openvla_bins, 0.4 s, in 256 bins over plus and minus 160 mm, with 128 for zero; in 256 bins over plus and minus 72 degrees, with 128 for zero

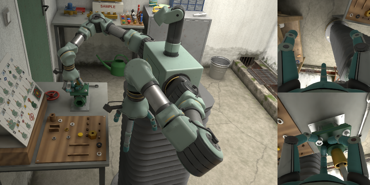R -384 -20 1457, -1 76 65, 61 -51 60, 27, tips 0 -26 135, 16 11 133, -17 10 132. L -22 134 857, -9 81 57, -73 -45 52, 142, tips 0 82 147, 71 -41 147, -71 -41 147. Base. Camera 967, 9 -81 -57

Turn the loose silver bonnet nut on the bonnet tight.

128 144 107 128 128 128 40 128 128 128 129 128 128 129 128 127 126 126 129 128 128 128 255 128 128 128 128 128 128 128 128 128 128 128 128
